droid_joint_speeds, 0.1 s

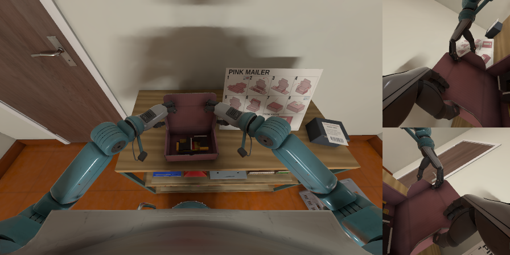R joints 17 36 -30 127 31 -40 -8, 469 -86 948, 54 27 -80, 46 70 55, 50, tips 15 14 125, 21 79 125, 3 79 125. L joints 11 31 -27 131 23 -45 -5, 461 92 948, 56 -22 -80, -53 65 -55, 50, tips 15 -15 125, 21 -79 125, 4 -79 125. Torso joints 314. Base. Head 0 56. Camera 136 0 1357, 56 0 -83, 0 -100 0

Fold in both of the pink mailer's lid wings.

[0.00, -0.08, -0.04, 0.00, -0.08, -0.03, 0.01, 0.49, 0.000, 0.000, 0.000, 0.000, 0.000, 0.000, 0.000, 0.000, 0.000, 0.03, -0.09, -0.05, 0.00, -0.07, -0.07, 0.01, 0.50, 0.000, 0.000, 0.000, 0.000, 0.000, 0.000, 0.000, 0.000, 0.000, 0.000, 0.000, 0.000, 0.00, 0.00, 0.00]
